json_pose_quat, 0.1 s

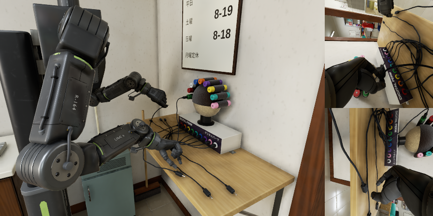R 350 -204 46, 29 -61 -74, 90 43 0, 10, tips 13 24 104, 13 55 105, 5 37 62, -8 34 56, -18 33 50. L 451 99 180, 64 23 -73, -34 94 0, 2, tips 13 -29 104, 14 -50 105, 6 -38 53, -9 -36 47, -18 -35 43. Base. Camera 43 -704 444, 43 86 -29, 89 -45 -2
{"right": {"position": [0.350, -0.204, 0.046], "rotation": [0.307, 0.496, 0.788, -0.195], "gripper": 0.010, "thumb": [0.013, 0.024, 0.104], "index": [0.013, 0.055, 0.105], "middle": [0.005, 0.037, 0.062], "ring": [-0.008, 0.034, 0.056], "little": [-0.018, 0.033, 0.050]}, "left": {"position": [0.451, 0.099, 0.180], "rotation": [0.361, -0.160, 0.917, 0.064], "gripper": 0.002, "thumb": [0.013, -0.029, 0.104], "index": [0.014, -0.050, 0.105], "middle": [0.006, -0.038, 0.053], "ring": [-0.009, -0.036, 0.047], "little": [-0.018, -0.035, 0.043]}, "base": [0.000, 0.000, 0.000]}

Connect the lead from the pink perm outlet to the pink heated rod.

{"right": {"rotation": [0.307, 0.495, 0.789, -0.195], "gripper": 0.009, "thumb": [0.014, 0.024, 0.104], "index": [0.013, 0.056, 0.105]}, "left": {"position": [0.451, 0.037, 0.197], "rotation": [0.364, -0.093, 0.926, 0.036], "gripper": 0.000, "thumb": [0.014, -0.039, 0.101], "index": [0.015, -0.039, 0.102], "middle": [0.006, -0.037, 0.053], "little": [-0.018, -0.034, 0.044]}}
